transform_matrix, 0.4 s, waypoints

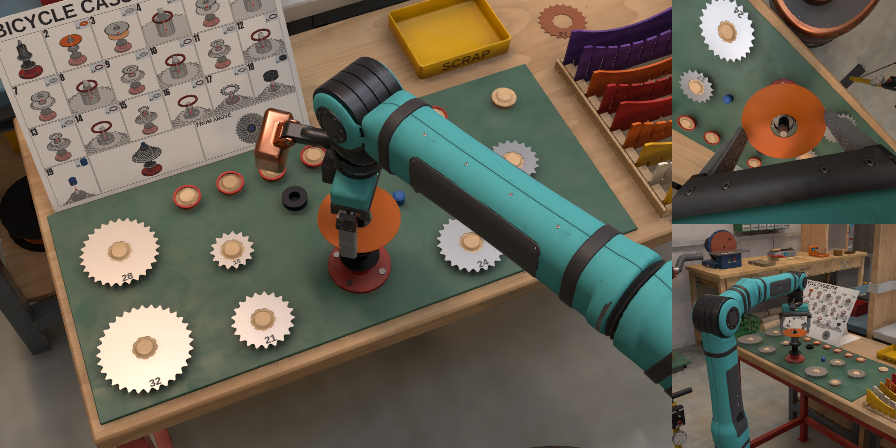R 485 243 140, 0 0 -100, -88 47 0, 105. Camera -157 408 1143, 53 -11 -84, -24 -97 -2
matrix: -0.472 -0.881 -0.001 0.485 -0.881 0.472 0.001 0.243 0.000 0.001 -1.000 0.140; gripper: 0.105

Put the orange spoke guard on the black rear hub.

matrix: -0.472 -0.881 0.003 0.485 -0.881 0.472 -0.001 0.243 -0.001 -0.003 -1.000 0.136; gripper: 0.095
